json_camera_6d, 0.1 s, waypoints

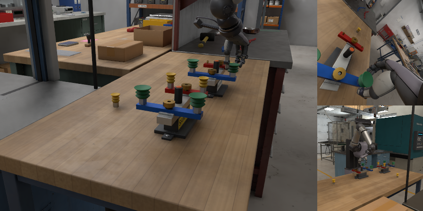R 231 -127 898, -2 93 36, 75 -23 63, 46, tips 13 10 105, 20 69 106, 5 69 105, -8 34 55. Base. Camera 1204, 2 -93 -37
{"arm": {"position": [0.231, -0.127, 0.898], "rotation": [-0.666, -0.284, 0.690, 0.746, -0.229, 0.625], "gripper": 0.046, "thumb": [0.013, 0.010, 0.105], "index": [0.020, 0.069, 0.106], "middle": [0.005, 0.069, 0.105], "ring": [-0.008, 0.034, 0.055]}, "base": [0.000, 0.000, 0.000]}

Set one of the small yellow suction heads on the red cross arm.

{"arm": {"position": [0.222, -0.152, 0.888], "rotation": [-0.661, -0.286, 0.694, 0.750, -0.227, 0.621], "gripper": 0.046, "thumb": [0.013, 0.011, 0.105], "index": [0.020, 0.069, 0.106], "middle": [0.005, 0.069, 0.106], "ring": [-0.008, 0.034, 0.055]}, "base": [0.000, 0.000, 0.000]}
